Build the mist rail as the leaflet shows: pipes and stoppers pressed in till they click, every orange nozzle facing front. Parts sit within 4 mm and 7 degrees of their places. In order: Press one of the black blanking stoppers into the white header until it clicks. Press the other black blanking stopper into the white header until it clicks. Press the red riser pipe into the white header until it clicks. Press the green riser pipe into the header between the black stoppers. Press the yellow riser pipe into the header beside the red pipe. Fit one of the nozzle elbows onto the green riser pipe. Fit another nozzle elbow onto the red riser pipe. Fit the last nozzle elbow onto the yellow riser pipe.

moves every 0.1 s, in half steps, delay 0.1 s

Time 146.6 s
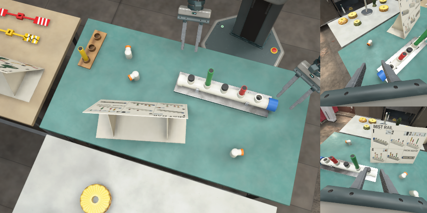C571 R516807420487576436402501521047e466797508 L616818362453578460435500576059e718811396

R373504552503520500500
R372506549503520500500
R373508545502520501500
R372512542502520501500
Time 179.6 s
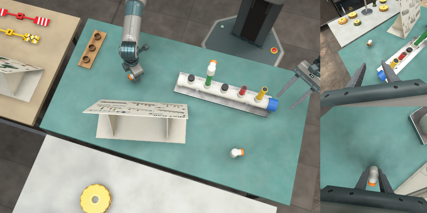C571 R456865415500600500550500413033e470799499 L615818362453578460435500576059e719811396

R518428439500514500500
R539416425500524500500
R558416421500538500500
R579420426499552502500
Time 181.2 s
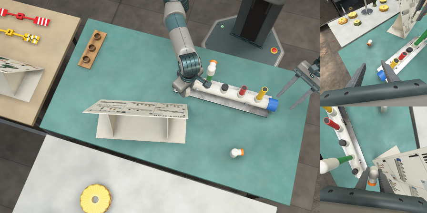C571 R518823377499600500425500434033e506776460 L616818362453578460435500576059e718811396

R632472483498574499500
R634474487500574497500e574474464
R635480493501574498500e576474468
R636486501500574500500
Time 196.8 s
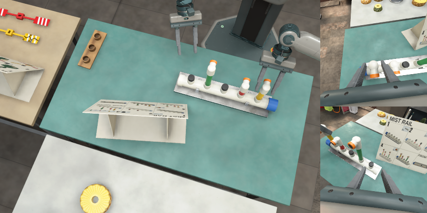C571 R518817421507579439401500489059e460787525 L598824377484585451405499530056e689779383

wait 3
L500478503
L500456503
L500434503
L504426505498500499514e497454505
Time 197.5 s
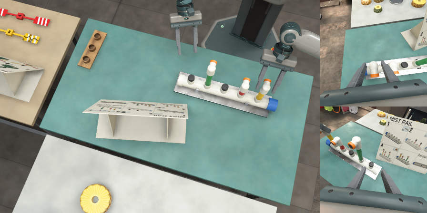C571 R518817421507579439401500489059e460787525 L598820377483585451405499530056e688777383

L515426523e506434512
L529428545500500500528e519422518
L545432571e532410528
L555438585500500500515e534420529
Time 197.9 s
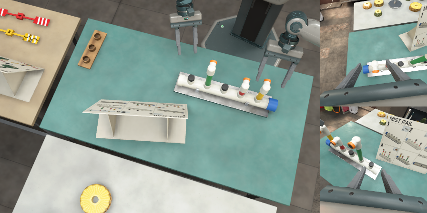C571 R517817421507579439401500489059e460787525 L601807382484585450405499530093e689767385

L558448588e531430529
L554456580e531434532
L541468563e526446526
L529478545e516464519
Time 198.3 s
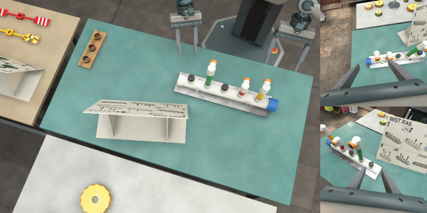C571 R518817421507579439401500489059e460787525 L610798396483585450405499530108e695753391

L518490527
L509494511501500498503
hold
hold
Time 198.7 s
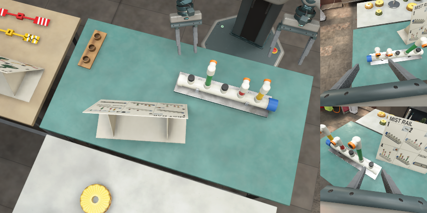C571 R518817421507579439401500489059e460787525 L613796400484585450405499530111e698748393

hold
hold
L500500503
hold
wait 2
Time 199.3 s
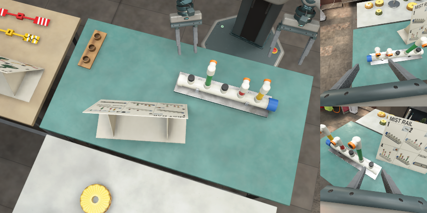C571 R518817421507579439401500489059e460787525 L613796400484585450405500530111e698748393

hold
hold
hold
hold
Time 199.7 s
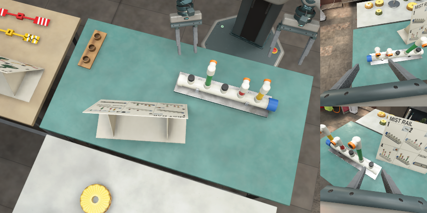C571 R518817421507579439401500489059e460787525 L613796400484585450405500530111e698748393

hold
hold
hold
hold
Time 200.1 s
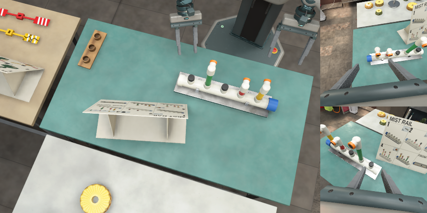C571 R518817421507579439401500489059e460787525 L613796400484585450405500530111e698748393

done
